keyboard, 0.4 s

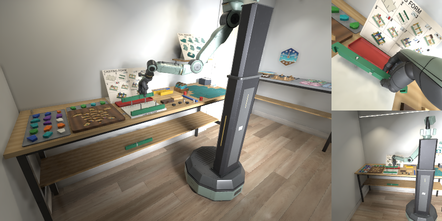R -179 396 1254, 3 99 -12, -57 12 82, 16, tips 19 37 148, 31 72 149, 7 72 149, -13 51 68. Base. Camera 488, 1 39 92, 100 -1 0

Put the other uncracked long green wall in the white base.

> f8 x15
